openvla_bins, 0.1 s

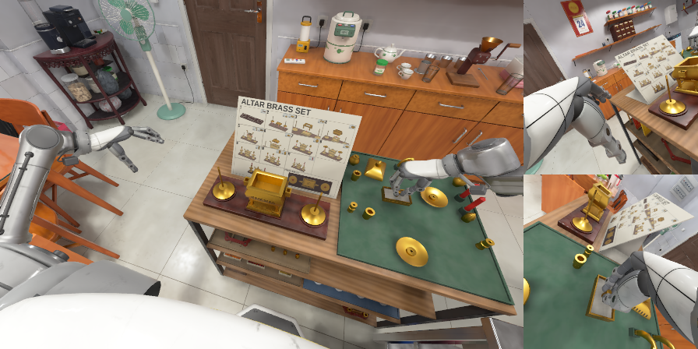R 464 57 690, 0 64 77, -89 -36 29, 1, tips 17 40 134, 26 58 135, 6 56 134, -11 47 60. L -374 -65 670, 44 47 77, -55 81 -18, 104, tips 9 10 133, 25 -112 135, 6 -113 135, -11 -113 131. Base. Camera 656, 0 -63 -78

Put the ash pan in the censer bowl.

128 126 126 128 128 128 0 128 128 128 128 128 128 128 128 128 128 128 128 128 128 128 128 128 128 255 128 128 128 128 128 128 128 128 128 128 128 128 128 128 128
